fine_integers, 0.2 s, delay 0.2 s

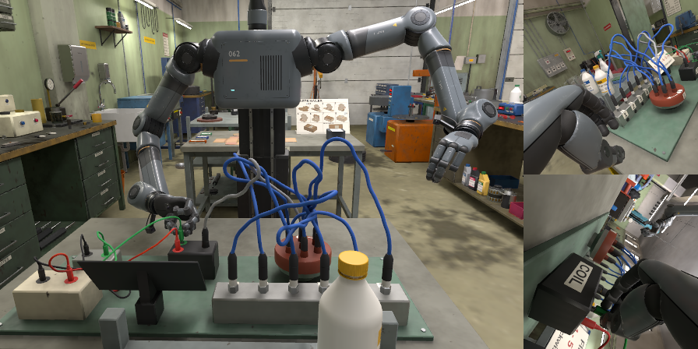R 526 -153 111, 96 27 -11, -26 96 9, 4, tips 16 37 123, 24 58 125, 6 57 125, -13 41 61. L 419 470 222, 17 -39 -90, -82 45 -35, 24, tips 16 -27 124, 25 -67 125, 6 -67 125, -13 -41 66. Base. Camera 1281 106 473, -96 -8 -28, -8 100 -1
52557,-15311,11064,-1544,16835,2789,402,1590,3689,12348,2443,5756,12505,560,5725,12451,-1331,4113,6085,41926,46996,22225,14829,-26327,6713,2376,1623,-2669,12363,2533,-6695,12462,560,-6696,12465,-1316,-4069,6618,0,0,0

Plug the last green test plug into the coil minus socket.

52525,-15555,9393,-1564,16975,2717,0,1729,4396,12148,2441,5325,12371,560,5345,12267,-1331,4113,6235,41990,46983,22210,14829,-26321,6709,2363,1634,-2664,12361,2524,-6702,12460,560,-6624,12469,-1334,-4099,6541,3,0,3
